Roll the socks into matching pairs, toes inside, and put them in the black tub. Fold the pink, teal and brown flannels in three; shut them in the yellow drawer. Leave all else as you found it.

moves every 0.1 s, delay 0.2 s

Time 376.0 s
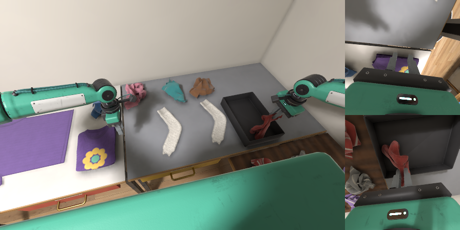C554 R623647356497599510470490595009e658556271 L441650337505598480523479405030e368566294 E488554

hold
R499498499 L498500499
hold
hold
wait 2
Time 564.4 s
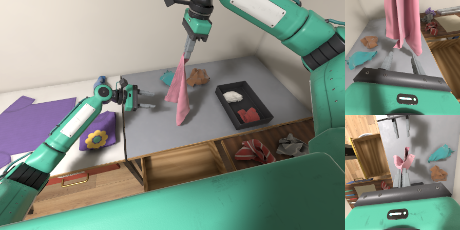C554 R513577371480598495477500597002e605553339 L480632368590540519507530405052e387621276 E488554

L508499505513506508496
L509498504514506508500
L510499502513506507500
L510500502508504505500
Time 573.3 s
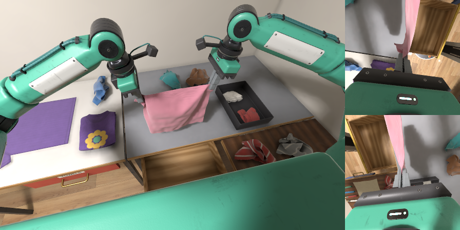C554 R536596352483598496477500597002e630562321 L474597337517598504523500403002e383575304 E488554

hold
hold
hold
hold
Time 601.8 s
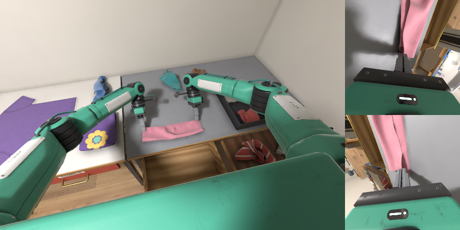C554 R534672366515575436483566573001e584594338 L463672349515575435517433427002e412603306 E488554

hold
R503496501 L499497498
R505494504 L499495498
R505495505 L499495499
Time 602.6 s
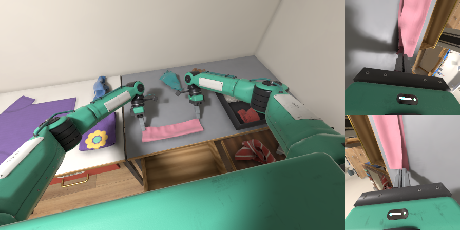C554 R537671368515575435483566573001e584593338 L463671349515575435517433427002e411602306 E488554

R500503499 L499503497
R500502498 L499502497
hold
hold
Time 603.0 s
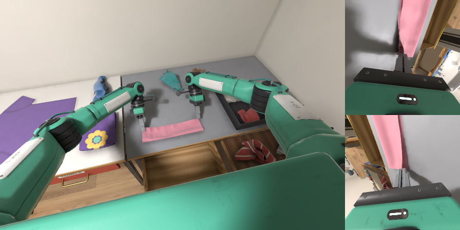C554 R537672369515575435483566573001e584594338 L463672348515575435517433427002e411603306 E488554

hold
R500498499500500500510 L500499499500500500510
R500498499500500500507 L500499499500500500507
L500498499
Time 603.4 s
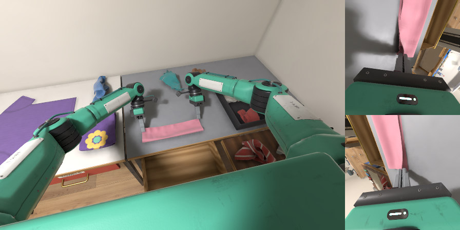C554 R537672368515575435483566573001e584594338 L463672348515575435517433427006e411603305 E488554

hold
R499498499500500500507 L499498499500500500506
R499497500 L499498499
R499495501501500500500 L499496500501500500500
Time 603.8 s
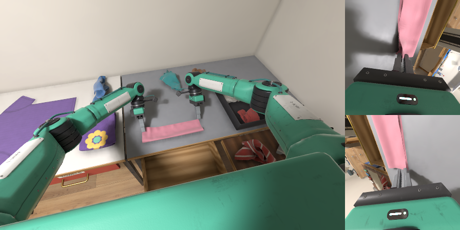C554 R537672368515575435483567573008e584594338 L463672348515575435517433427008e411603305 E488554

R498493502504500501500 L499493503504500500500
R497490505507500502500 L499490506507500501500
R497486508507500502500 L499487509507500502500
R497488507505500501500 L499488508505500502500e498489506
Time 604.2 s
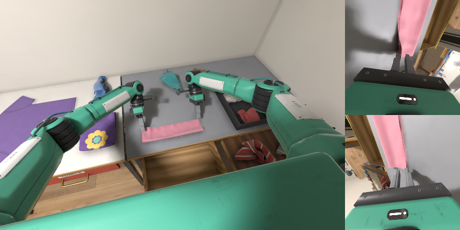C554 R537670369515576437482565574014e585593338 L462670349515576437517435426014e410602305 E488554

R498494502503500500500 L499493504
L499498500501500500500
L499499499
R500499499
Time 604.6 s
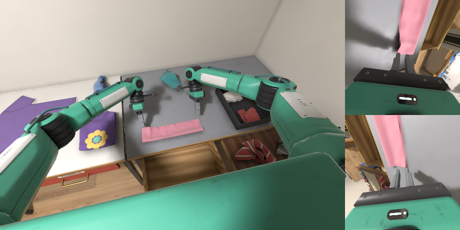C554 R536666372514581443481558579014e588590338 L462666353513581443519441421014e408599307 E488554

hold
R499499497502500500497 L501499498502500500497
R495499491508500502497 L505499495508500502500
R492498484515500503500 L509499492515500504500
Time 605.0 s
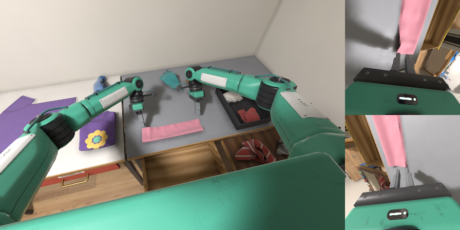C554 R536666372514581443481558579014e588590338 L462666353513581443519441421014e407599307 E488554

R491498481518500504500e529494491 L510499490518500504500
R493498483518500505500 L509498490518500504500
R495499486518500505500 L507499492518500504500
R498501488517500504500 L505501492518499504500
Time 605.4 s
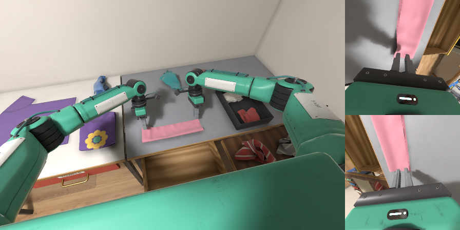C554 R532666366510592462479539590011e598589335 L466666350509592462521461410013e400599304 E488554

R500505490516500504503 L503505492516499503500
R501509492514500504500 L502509492514500503500
R501513493514500503496 L500513493513500503500
R501514495512500503500 L501514494512500503503
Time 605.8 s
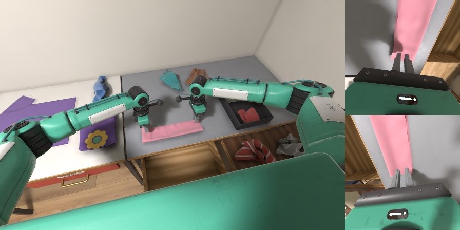C554 R532667362503599486477514596014e610587330 L468668347503599486523486404011e393599300 E488554

R500511496507500502500 L500512496508500502500
R500509497 L500509498503500500495
R500507499 L499507499
R500506499 L499505499
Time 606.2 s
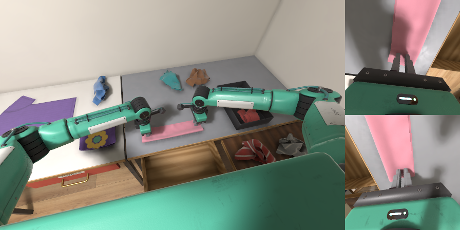C554 R532672360500600500476500597009e615590326 L468673345500600500523500403014e390602297 E488554

L500502499
hold
R499499499500500500497
hold
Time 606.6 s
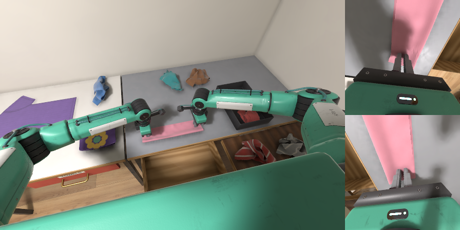C554 R532675360500600500476500597009e614591325 L468675345500600500523500403008e391603296 E488554

R500499499500500500507
R500499499
hold
hold
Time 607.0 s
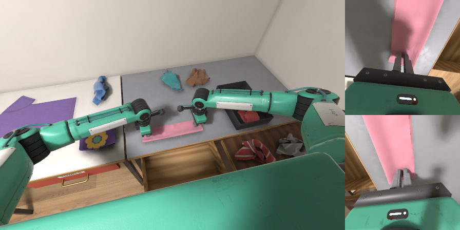C554 R532675360500600500476500597007e614591325 L468675345500600500523500403008e391603296 E488554

hold
R500500499 L500501498
R500500498
R500500497 L500501496
R501500495 L501501494
R501500493 L501501492
R502500490 L501501490
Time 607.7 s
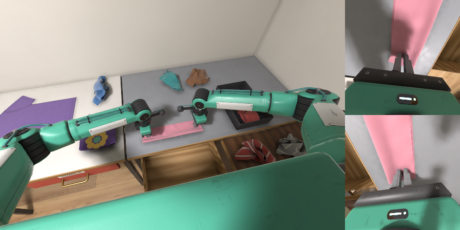C554 R532675360500600500476500597008e614591325 L469675344500600500523500403008e391603296 E488554

R502500488 L502501488
R503500487e504498498 L503501486e499500499
R503500485e504498498 L503501485
R503500485 L503501484
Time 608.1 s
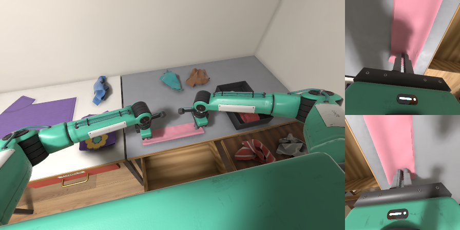C554 R533675356500600500476500597008e616591324 L469675341500600500523500403008e390603295 E488554

R502500489 L501501489
L500501494
hold
hold
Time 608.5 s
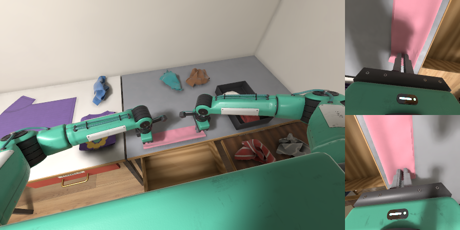C554 R534675351500600500476500597008e618590323 L471675336500600501523500403008e389604294 E488554

R501500491 L501501491
R503500483 L503501483
R504500480 L503501480
R504500481 L503501481
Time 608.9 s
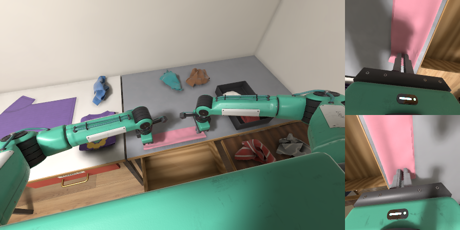C554 R535675350500600500477500597008e619590322 L471675335501600500523500403008e389604294 E488554

R503501484 L503501484
R503501486 L503501486
R502500488 L502501487
R502501490 L502501489
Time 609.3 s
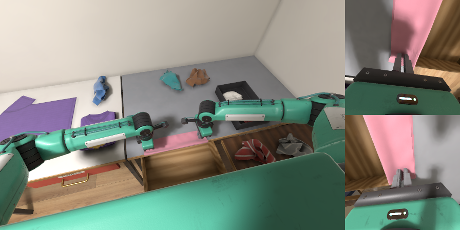C554 R536675342499600500476500597008e622590320 L473675327500600500523500403008e387605292 E488554

R502501492 L501501492
R501500494 L500501494
R500501496 L500502496
hold
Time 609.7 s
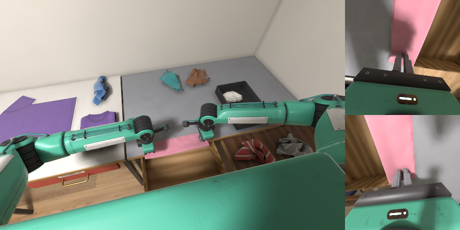C554 R537675339499600500476500597008e624590318 L474675324501600500523500403008e387606291 E488554

hold
hold
R500497498503500500505 L499497498503500501505
R500493498507500501510 L499493497506500502510
R500491497512500503500 L500491497511500503500
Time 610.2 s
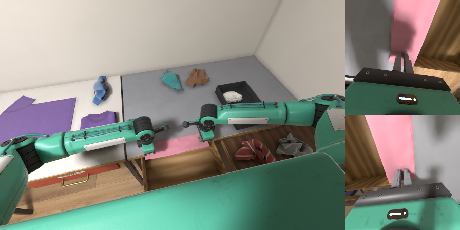C554 R537675338500600500476500597008e624590318 L474675323500600500523500403008e387607291 E488554

R501490496516500504507 L500491497515500504507
R501490495517500504500 L500490495518500504500
R501490495518500504508 L500490494518500504508
R500491494518500504500 L501491493518500504500e503502501
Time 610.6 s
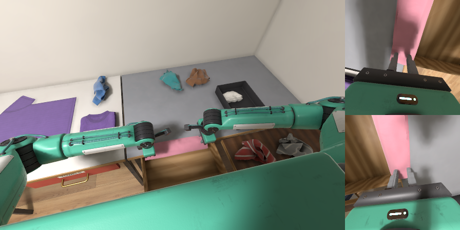C554 R538672337496599516477483596025e628590314 L474672322496599515523516404025e387606291 E488554

R501491493518500504507 L502491493518500504507
R502491492518500504500e508504487 L502491492518499504500
R502492490518500504503 L502492490517499504503
R502496488517500504500 L502497487516500504500
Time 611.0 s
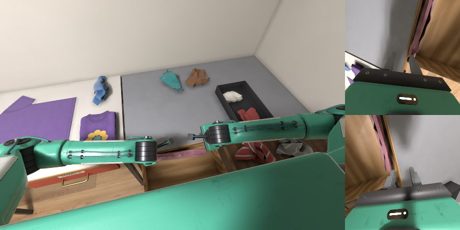C554 R538668335490591541479458588040e633591308 L474668320491591541521542412040e387607291 E488554

R503502486515500504500 L502503486515500504500
R503504487515500503500 L502506487515500504500
R502505488515500503505 L502506489515500504505
R501506491515500503500 L501507492515500503500
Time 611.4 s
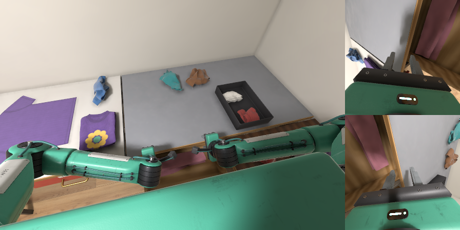C554 R539667330485578561482437575043e636595302 L475667315486578561518563425043e392612290 E488554

R500507494516500503500 L501508494515500503500e514510499
R500507496516500504500 L500508495515500504500e514510499
R500508498514500504504 L500508498514500504504e510514492
R499509501510500502500 L499510500509500502500e503516484
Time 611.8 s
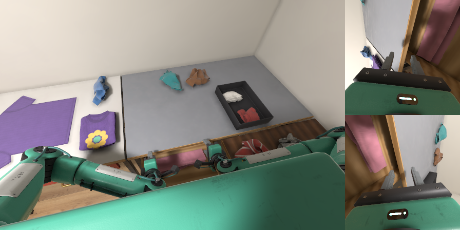C554 R540669327482564575485423562048e635601296 L476670312483563575515577438048e397618288 E488554

R498511503505500501500 L498512503504499501500e498514482
R497511506503500500500 L497511507502500500500e498508489
R497509509502500500500 L497509509502500500500
R497504511 L497505511
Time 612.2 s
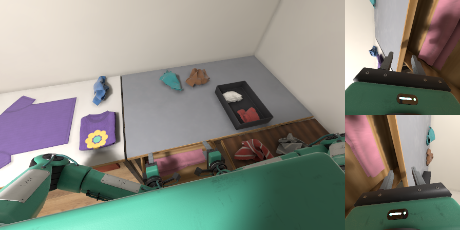C554 R540674327480548585489412547052e633606294 L476675312480549585511587453052e399624283 E488554

R497500512500500500503 L497501511501500500503
R496498513 L496498513
R496497513e497496509 L496497513
R497497508 L497498508
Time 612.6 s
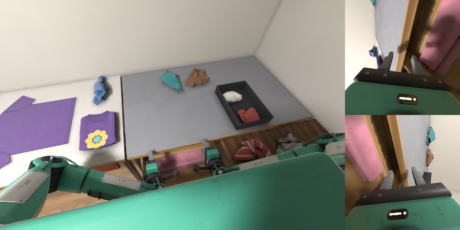C554 R539677331480547586489412545052e632608295 L475678316480547586511588454052e399624283 E488554

hold
hold
hold
R500499499
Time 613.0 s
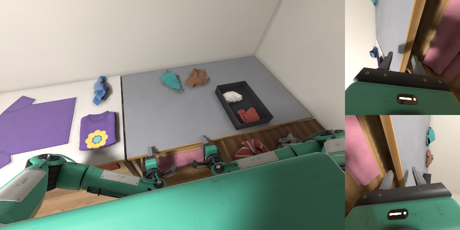C554 R538676335479547586489412546055e631607297 L474677321480547586511588455055e398623283 E488554

hold
hold
R500496494496500499495 L501496492495500499494
R501492488492500498490 L502492485489500497490
R502490485490500498500 L502491482487500497500e492495500
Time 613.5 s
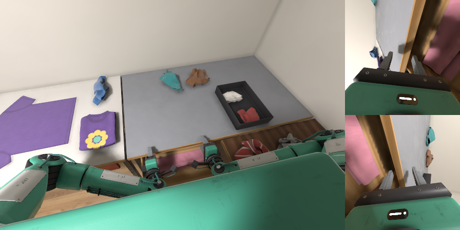C554 R538676335480548586489412546054e631607297 L474677321480547586511588454055e398623284 E488554

R501491486489500498495 L501493483487500497495e493495501
R500492488489500497500 L501494486487500497500
R499494489489499498500 L501496488487500497500
R498495490488497502500 L500498489486500496500
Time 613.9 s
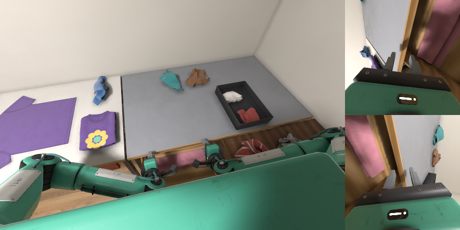C554 R539673330481561577486421559040e634603297 L475674314482564575515577438040e395621283 E488554

R498495490487495506503 L500499490484500496496
R498495491487494507500 L500499491482501496500
R497495491487494508500 L500500491482500495497e491492501
R495496491487494508500 L499500491482500495500
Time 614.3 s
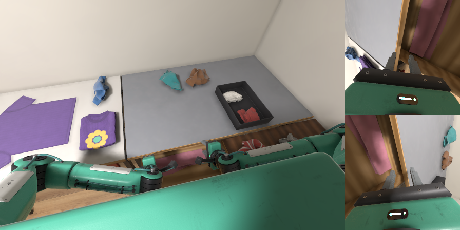C554 R539671326475573564486432572043e637597298 L476673309486580558518560422036e391620282 E488554

R494496491487494508500 L500500492482500496500
R494496491487494508500 L499501492482500496500
R494496491486494508504 L499501492483500496496
R492496491486494508500 L499502492483500495500
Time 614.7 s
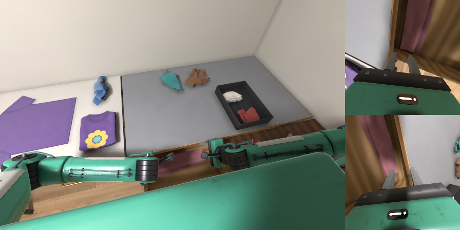C554 R537669323463579548486444581043e642588296 L476673306491592538521539410033e388617282 E488554

R491497491487494508500 L499502493482500495500
R490497492487494508500 L499503494482500496500
R490497492486494509500e497486512 L499503495482501496495
R489497493486494509500e494485517 L499504495482501495500
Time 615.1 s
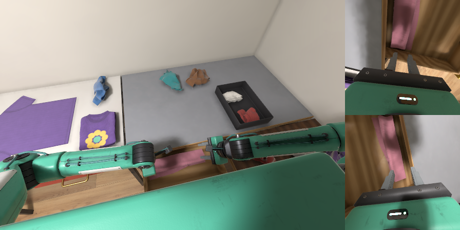C554 R534668319450582528485459590047e644582297 L475674303497599512523512404029e385616282 E488554

R488498493487494508503e489486522 L498504496482500495500
R486499492487493508500e484484529 L498505496482500496500
R486498494487494508500e480480534 L499505497484500496500
R492498498492497504500 L499503498490500497500
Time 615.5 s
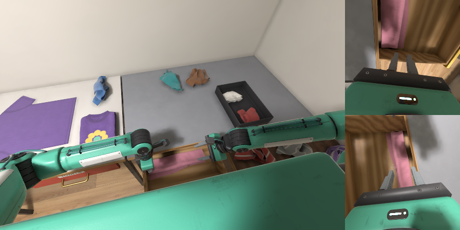C554 R530667317438578507481476595050e642576303 L475676302504599485522485404024e385615282 E488554

R498499499497499501500 L499501499497500499497
L499500498500500500497
hold
hold
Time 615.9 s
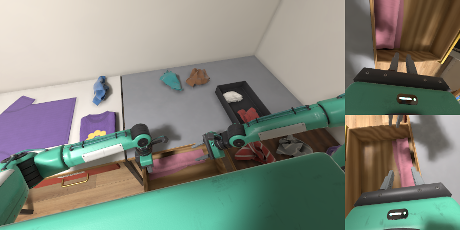C554 R527667316432573495477486596050e637570312 L475678301507595470522469407021e386615282 E488554

hold
hold
hold
L499510496506500502503
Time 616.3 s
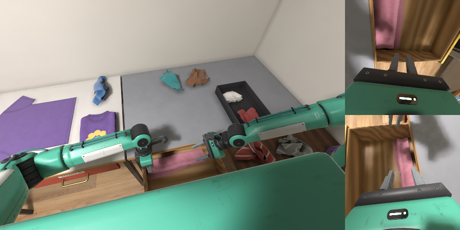C554 R527667316432573494477486596050e637570312 L475678301507595470522469407021e386616282 E488554

L498521493511500503500
L498525492514500503500
L498523493514500503500
L499521494514500503500
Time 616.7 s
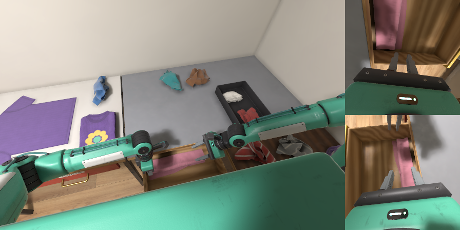C554 R526667316432573494477486596050e637570312 L474682300505597477522477405024e385617280 E488554

L500519496513500503500e502507494
L500518496509500502500e502506496
L500516497505500501500
L500514498503500501500
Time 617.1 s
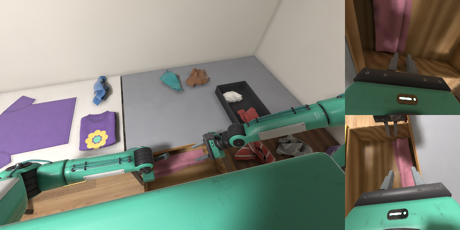C554 R527667316432573494477486596050e637570312 L474693298500600499523499403024e385620276 E488554

L500513498503500500500
L500512498502500500500
L499511498502500500500
hold
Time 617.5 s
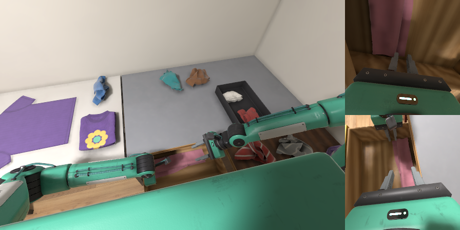C554 R527667316432573494477486596050e637569312 L474698297499600503523503403024e387623274 E488554

hold
hold
L499502499
L499505499
L500505499
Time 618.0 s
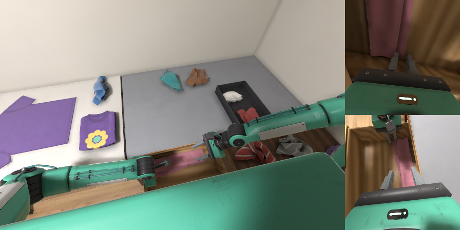C554 R527667316432573494477486596050e637569312 L474701297499600505523505403024e387624273 E488554

L500505499
L500505499
L500504499
L500502499
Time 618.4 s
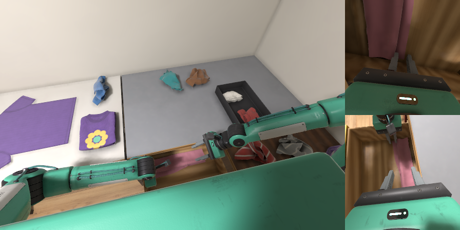C554 R527667316432573494477486596050e637569312 L474703297499600505523505403024e388625272 E488554

hold
hold
L499501500
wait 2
L499502500499499500500
L499502500497499500496
